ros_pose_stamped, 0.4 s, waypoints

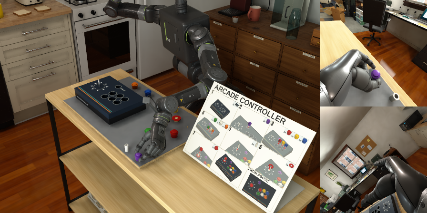R 397 -113 468, 34 94 -3, 93 -33 16, 96, tips 15 -12 123, 21 106 124, 4 106 125, -13 107 122, -28 104 102. L 628 694 36, 70 -9 -70, -12 -99 0, 20, tips 15 -22 124, 16 -71 125, 6 -43 74, -10 -40 66, -21 -39 59. Camera 1039 1645 909, -39 -75 -54, -89 46 0
right_pose: {position: {x: 0.3965, y: -0.1132, z: 0.4681}, orientation: {x: -0.553, y: -0.459, z: -0.599, w: 0.355}}
right_gripper: {position: 0.0960}
right_thumb: {thumb_x: 0.0149, thumb_y: -0.0120, thumb_z: 0.1231}
right_index: {index_x: 0.0211, index_y: 0.1056, index_z: 0.1242}
right_middle: {middle_x: 0.0039, middle_y: 0.1063, middle_z: 0.1253}
right_ring: {ring_x: -0.0125, ring_y: 0.1067, ring_z: 0.1216}
right_little: {little_x: -0.0281, little_y: 0.1044, little_z: 0.1022}
left_pose: {position: {x: 0.6277, y: 0.6944, z: 0.0363}, orientation: {x: 0.921, y: -0.057, z: 0.384, w: 0.025}}
left_gripper: {position: 0.0198}
left_thumb: {thumb_x: 0.0153, thumb_y: -0.0222, thumb_z: 0.1243}
left_index: {index_x: 0.0155, index_y: -0.0708, index_z: 0.1254}
left_middle: {middle_x: 0.0058, middle_y: -0.0432, middle_z: 0.0738}
left_ring: {ring_x: -0.0099, ring_y: -0.0402, ring_z: 0.0660}
left_little: {little_x: -0.0214, little_y: -0.0392, little_z: 0.0591}

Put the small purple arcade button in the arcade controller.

right_pose: {position: {x: 0.3961, y: -0.1133, z: 0.4682}, orientation: {x: -0.553, y: -0.459, z: -0.599, w: 0.354}}
left_pose: {position: {x: 0.6274, y: 0.6946, z: 0.0363}, orientation: {x: 0.921, y: -0.056, z: 0.384, w: 0.024}}
left_gripper: {position: 0.0105}
left_thumb: {thumb_x: 0.0154, thumb_y: -0.0285, thumb_z: 0.1243}
left_index: {index_x: 0.0157, index_y: -0.0631, index_z: 0.1255}
left_middle: {middle_x: 0.0065, middle_y: -0.0432, middle_z: 0.0737}
left_ring: {ring_x: -0.0102, ring_y: -0.0404, ring_z: 0.0664}
left_little: {little_x: -0.0211, little_y: -0.0392, little_z: 0.0591}
